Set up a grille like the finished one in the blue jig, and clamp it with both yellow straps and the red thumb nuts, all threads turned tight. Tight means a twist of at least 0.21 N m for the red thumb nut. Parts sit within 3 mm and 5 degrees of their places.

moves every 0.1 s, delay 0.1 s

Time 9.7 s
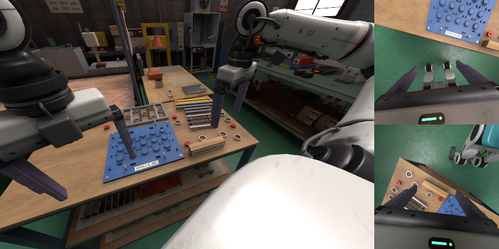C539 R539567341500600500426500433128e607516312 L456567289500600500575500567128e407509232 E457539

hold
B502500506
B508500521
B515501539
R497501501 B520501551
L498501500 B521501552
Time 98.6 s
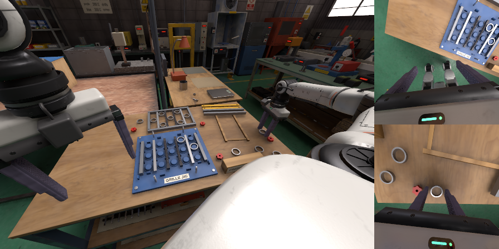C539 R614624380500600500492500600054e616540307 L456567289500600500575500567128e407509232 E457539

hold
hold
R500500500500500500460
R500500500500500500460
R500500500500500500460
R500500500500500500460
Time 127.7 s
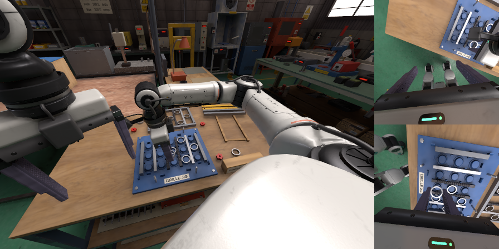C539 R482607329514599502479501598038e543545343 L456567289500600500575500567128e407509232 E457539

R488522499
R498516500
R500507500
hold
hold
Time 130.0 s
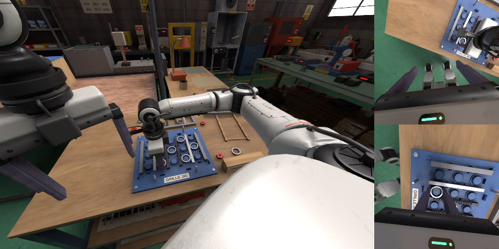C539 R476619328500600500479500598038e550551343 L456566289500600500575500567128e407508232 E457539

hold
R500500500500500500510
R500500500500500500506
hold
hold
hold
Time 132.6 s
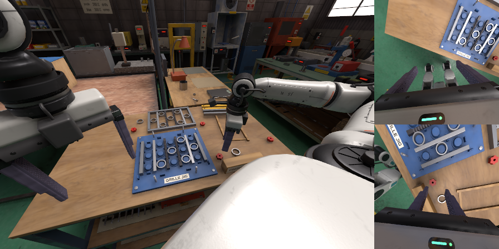C539 R549606343500600500532500595054e616537307 L456567289500600500575500567128e407509232 E457539

R530509506
R516511504
R506508502
R501504501500500500500
hold
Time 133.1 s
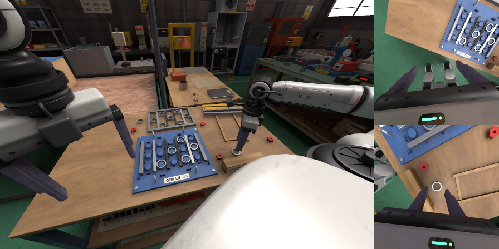C539 R564610346500600500537500593054e621535297 L456567289500600500575500567128e407509232 E457539

hold
hold
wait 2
R500503500
R500507500500502500500
R500514500500506500500
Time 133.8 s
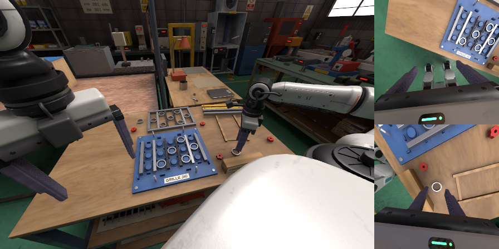C539 R564611346500600500537500593054e621535297 L456567289500600500575500567128e407509232 E457539

R499519500500508500500
R499523500500508500500
R500523500500506500500
R500518500500503500500
R500512500
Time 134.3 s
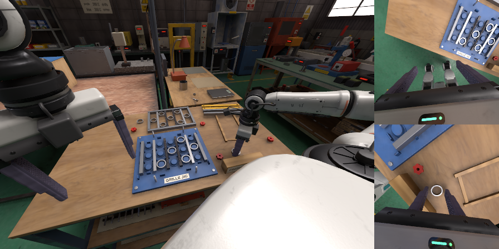C539 R564622346500600500548500588054e620535300 L456567289500600500575500567128e407509232 E457539

R500506500
R500503500
hold
hold
R500500500500500500460
R500500500500500500460
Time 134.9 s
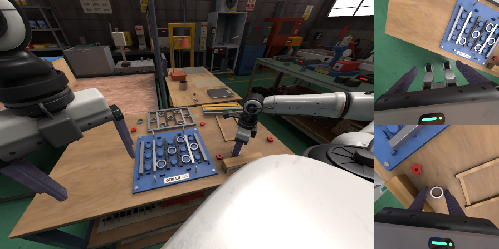C539 R563624346500600500548500588054e619535301 L456567289500600500575500567128e407509232 E457539

R500500500500500500460
R500499500500500500460
R500499500500500500490e502504498
R500495500500500500490
R500489500500500500490
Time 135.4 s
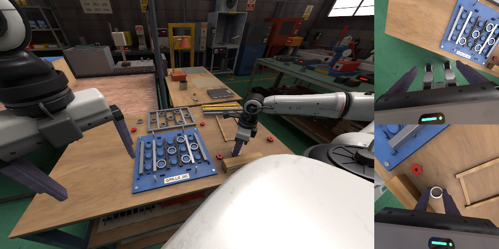C539 R563624346500600500548500588039e619536300 L456567289500600500575500567128e407509232 E457539

R500479500
R497469500
R486464498500498500500
R473464497499495499500
R459476497499492498500
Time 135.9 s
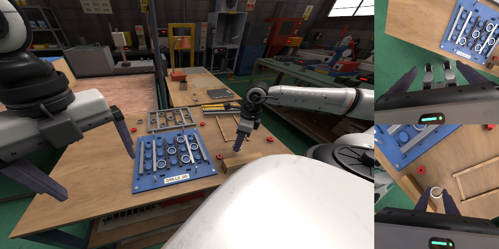C539 R561612346500600500547500588039e620536300 L456567289500600500575500567128e407509232 E457539

R449490496499490498500
R445498495499488498500
R444500496499488498500
R444500496499488498500
R444500496500487498500
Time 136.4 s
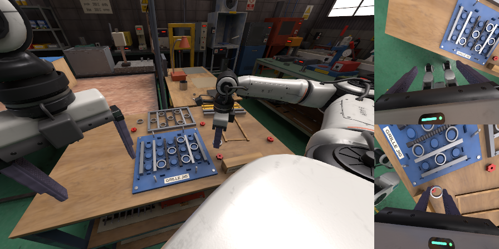C539 R534605344504600499530500595039e603541323 L456567289500600500575500567128e407509232 E457539

R445500496500487498500
R445500495500487498500e443504527
R444500495500487498500
R444499496500487499500
R445500496500487499500
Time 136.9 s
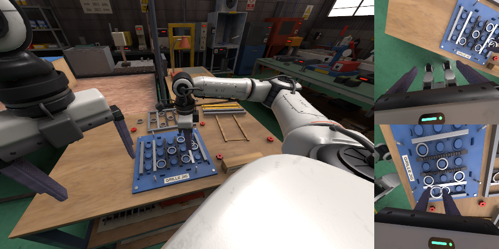C539 R504605342510600499506500600039e572544340 L456567289500600500575500567128e407509232 E457539

R445500496501487498500
R444500496501488498500
R444501496501490499500
R448508496500493500500
R454515497500495500500
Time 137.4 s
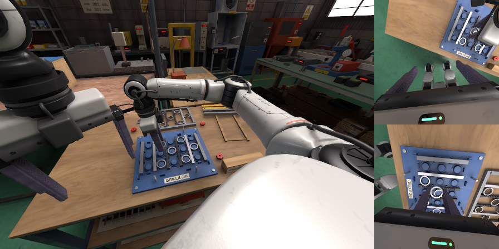C539 R471605340514599502482500598039e534546342 L456567289500600500575500567128e407509232 E457539

R470520499
R487521499501499501500
R497516500
R499508500
hold
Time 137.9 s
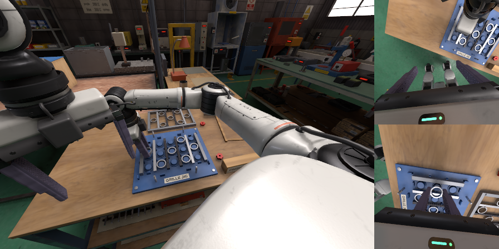C540 R460614340514599503479500598039e526549339 L456567289500600500575500567128e407509232 E457539

hold
hold
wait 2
R500500500
R500502500
R500503500
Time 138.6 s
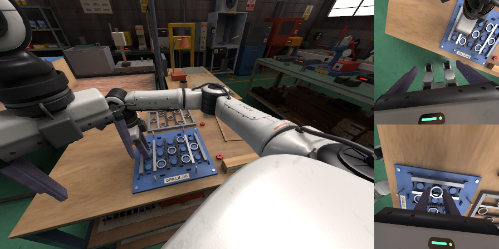C539 R460615340514599503479500598039e526549339 L456567289500600500575500567128e407509232 E457539

R500505500
R500505500
R499504500
R498502500
R499503500499500502500
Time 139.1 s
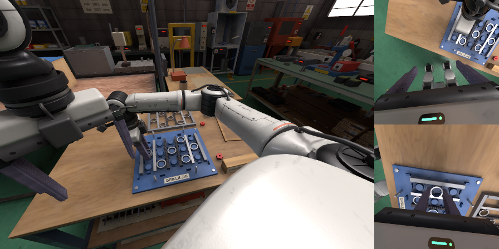C539 R460617340514599503479500598039e526550339 L456567289500600500575500567128e407509232 E457539

R500504500499500505500
R500505500499500506500
R501505500498500506500
R501505500498500507500
R501504500498500506500
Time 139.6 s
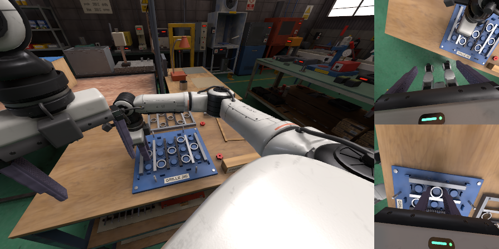C539 R460619340505600501479500598039e531552340 L456567289500600500575500567128e407509232 E457539

R501502500499500503500
hold
hold
hold
R499499500500500500510
R499500500500500500506
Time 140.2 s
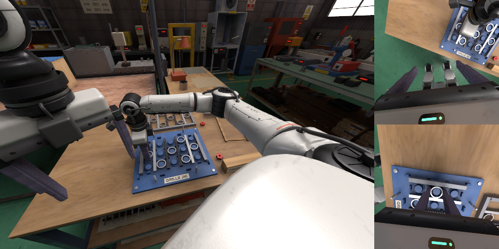C539 R460620340500600500479500598038e535553341 L456567289500600500575500567128e407509232 E457539

R500500500
hold
hold
hold
R500498500
R500495500
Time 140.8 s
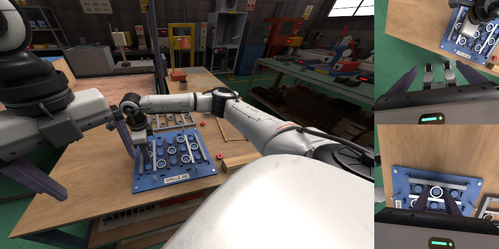C539 R460620340500600500479500598044e535553341 L456567289500600500575500567128e407509232 E457539

R500490500
R500483500
R500475500
R500469500
R500470500
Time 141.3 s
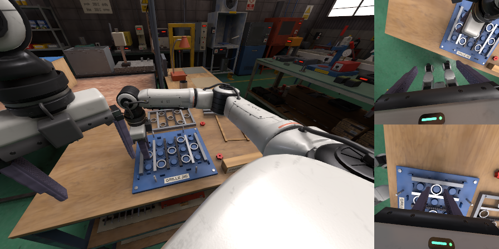C539 R460613340500600500479500598044e535550341 L456567289500600500575500567128e407509232 E457539

R500480500
R500492500
R500498500
hold
hold
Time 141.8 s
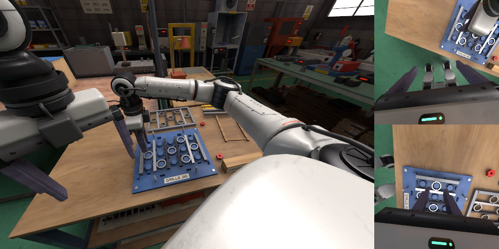C539 R460604340500600500479500598044e534546342 L456567289500600500575500567128e407509232 E457539

B500500502
B501500508
B503500518
B505500530
R498500500 B506500541
L499500499 B507500550
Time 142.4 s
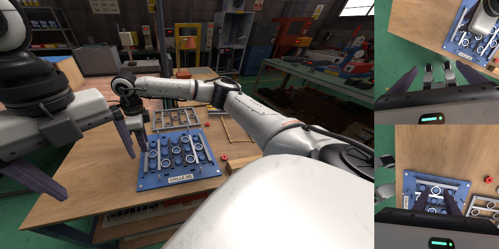C539 R460604340500600500479500598044e534546342 L456567289500600500575500567128e407509232 E457539

R499500499 L499500499 B508501558
B510501565
B511501571
B511500575
B511501577
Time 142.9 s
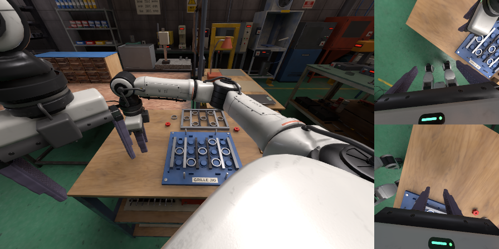C539 R459604340500600500479500598044e534546342 L455567289500600500575500567128e407509232 E457539

R500499499 B511501578
B511501578
B511501576
B511501571
B510500566
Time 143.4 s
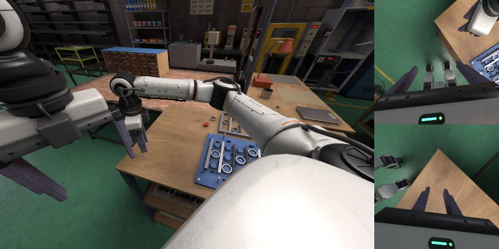C540 R459604340501600500479500598044e534546341 L455567289500600500575500567128e407509232 E457539

B509500559
B507500551
R501500501 B506500542
B505500532
B503500521
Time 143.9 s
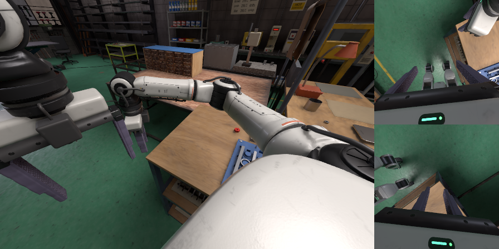C539 R460603340501600500479500598044e534546342 L455567289500600500575500567128e407509232 E457539

B501500510
R502500500 L501500500
hold
L501500501
R499500500
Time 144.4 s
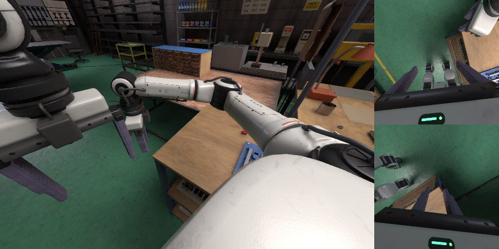C539 R460604340500600500479500598044e534546342 L455567289500600500575500567128e407509232 E457539

hold
hold
R505500502500500500510
R512499504
R523499509
R533500513500501500500
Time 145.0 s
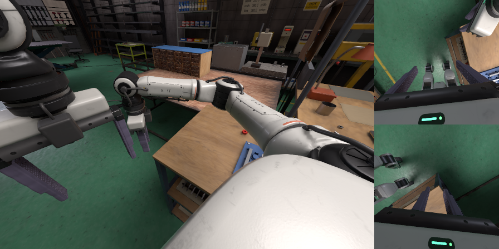C539 R462603341500600500479500598044e537546342 L456567289500600500575500567128e407509232 E457539

R543500517500503500500
R549500519500504500500
R552500519500505500500
R552500519499506499500
R552500520499507499500
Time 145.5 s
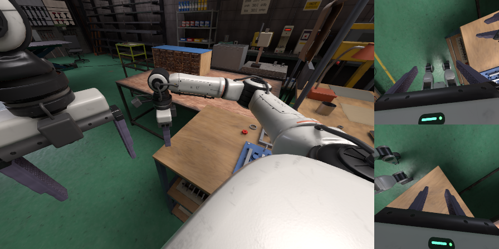C539 R486603349499600501484499599054e560546343 L456567289500600500575500567128e407509232 E457539

R551500520500508499500
R552500520500508499500
R552500520500508499500
R552500520500507500500
R551500520500507500500
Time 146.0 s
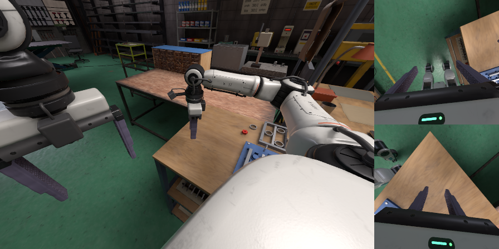C539 R514603360500600500499500600054e585544335 L456567289500600500575500567128e407509232 E457539

R552500520500508499500
R552500520500508499500
R551500520500507500500
R551500520500507500500
R552500520500508499500
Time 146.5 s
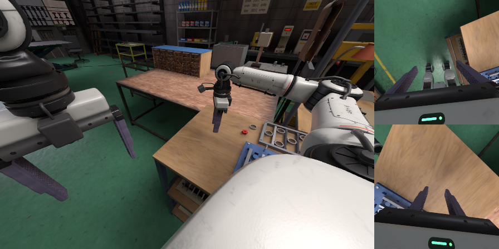C539 R543603370500600500513500599054e602541324 L456567289500600500575500567128e407509232 E457539

R552500520500508499500
R552500520500507500500
R552500520501507500500
R551500520501508499500
R551500520500507499500
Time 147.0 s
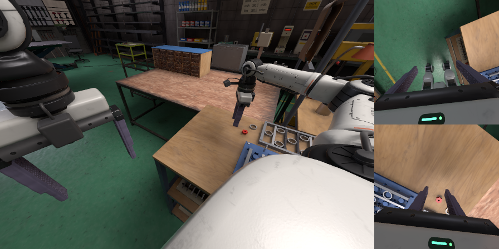C539 R571603380499600500526501596054e610538316 L456567289500600500575500567128e407509232 E457539

R552500520500506499500e502502499
R551502520500505499500e498504502
R547509519
R541517516501502499500
R526522510501501499500
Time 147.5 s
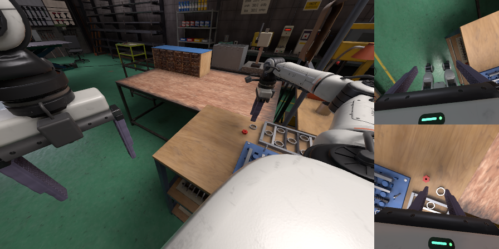C539 R599605390500600499536501593054e609539316 L456567289500600500575500567128e407509232 E457539

R511521505
R502514502
R499507501
hold
R500501500
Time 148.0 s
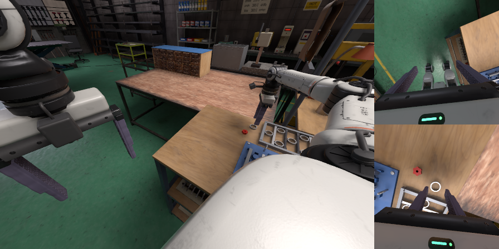C539 R606613393500600499537500593054e608540318 L456567289500600500575500567128e407509232 E457539

hold
R500500500
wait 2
R499503499
R498508498
R498516498
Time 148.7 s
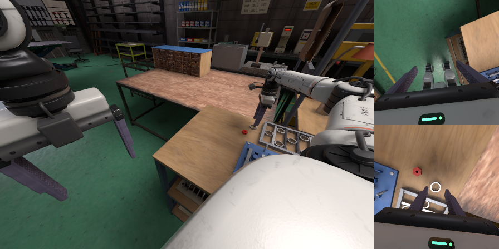C539 R606614392500600500537500593054e608540318 L456567289500600500575500567128e407509232 E457539

R497521498
R498520499
R499515499
R500509500
hold
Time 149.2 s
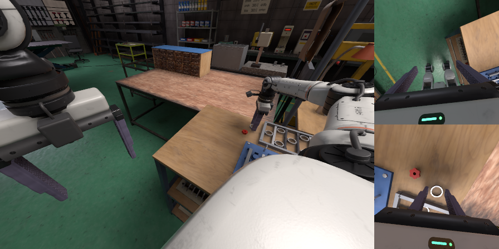C539 R605624392501600500537500593054e607540318 L456567289500600500575500567128e407509232 E457539

R500501500
R501500500500500500460
R501500500500500500460
R500500500500500500460
hold
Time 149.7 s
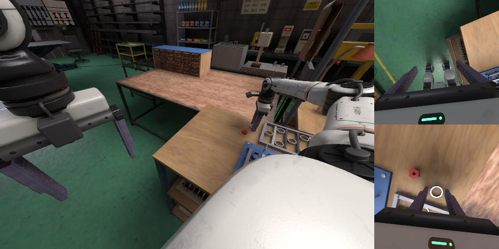C539 R605624392500600500537500593054e607540319 L456567289500600500575500567128e407509232 E457539

R500500500500500500460
R500500500500500500490
R500499500500500500490
R500495500500500500490
R500489500
R500480500
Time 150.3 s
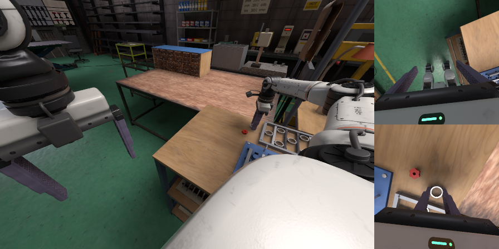C540 R605623392500600500537500593038e607540319 L456567289500600500575500567128e407509232 E457539

R500471500
R500462500
R500459500
R500470499
R500484500
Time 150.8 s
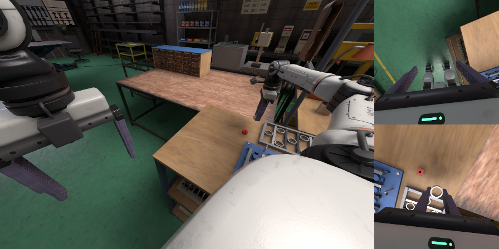C539 R605604392500600500537500593038e609538317 L456567289500600500575500567128e407509233 E457539

hold
R500499500
hold
R500500500
hold
B494500505
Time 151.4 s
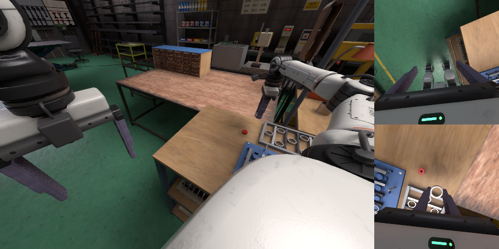C539 R605603392500600500537500593038e608538317 L456567289500600500575500567128e407509233 E457539

B483500513
B471499522
B460499530
R500499500 B451499538
L500500499 B443498544
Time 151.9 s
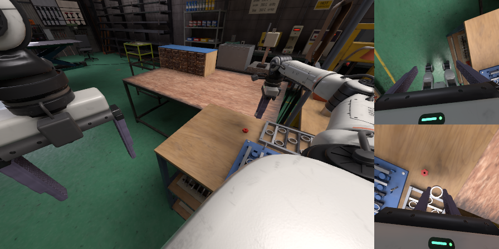C540 R605603392500600499537500593038e609538316 L456567289500600500575500567128e409509228 E457539

B438497548
R500500499 B436497550
B436497550
B437497549
B441497546
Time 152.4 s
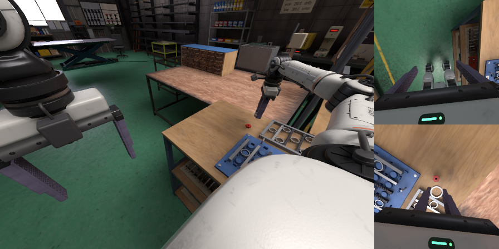C539 R605602392500600500537500593038e608539317 L456567289500600500575500567128e407509232 E457539

B447498542
B456498535
R500501501 B465499527
B476499519
B488500510
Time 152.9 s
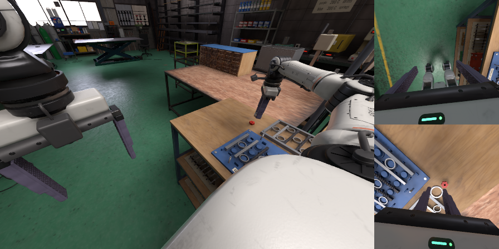C539 R605602392500600500537500593038e608539318 L456567289500600500575500567128e407509233 E457539

R500500501 B495500498
R500500501 L499501502 B491500482
B480501466
R504499498 L504498499 B469502451
R504499497 B462502440
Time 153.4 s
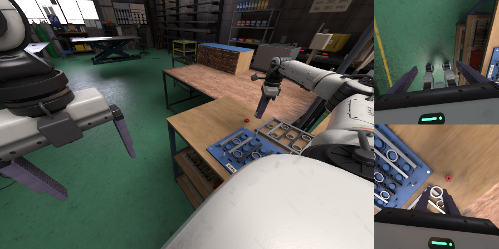C540 R605603392501600499537500593038e609538317 L456567289500600500575500567128e408509232 E457539

R502500498 B458502434
B457502433
B459503436
B465502443
B472501454
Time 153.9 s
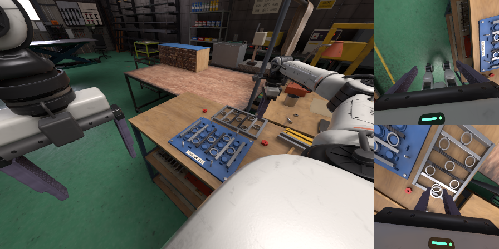C539 R606603391500600500537500593038e608538317 L456567289500600500575500567128e407509233 E457539

B481501469
R498500502 B491501485
R496499502 L498501499
hold
hold
